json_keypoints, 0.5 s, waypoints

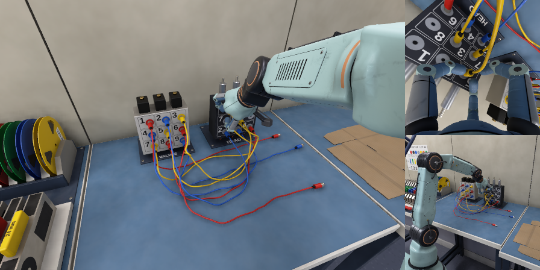R 573 -62 146, 68 1 -73, -13 98 -11, 25, tips 0 -22 132, 18 10 132, -15 11 131. Base. Head -18 38. Camera 75 183 488, 75 -24 -62, -31 -95 0
{"arm": {"points": [491.2, -63.0, 233.4, 576.0, -83.8, 148.1, 570.0, -39.5, 143.2], "thumb": [0.0, -21.8, 132.4], "index": [18.3, 10.4, 132.4], "middle": [-14.8, 11.0, 131.1]}, "base": [0.0, 0.0, 0.000], "head": [-0.314, 0.664]}

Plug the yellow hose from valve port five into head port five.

{"arm": {"points": [464.4, -67.7, 258.1, 540.8, -93.4, 165.8, 536.6, -44.5, 161.9], "thumb": [0.0, -22.1, 132.5], "index": [18.3, 10.2, 132.4], "middle": [-21.4, 10.8, 133.3]}, "base": [0.2, 0.0, 0.000]}
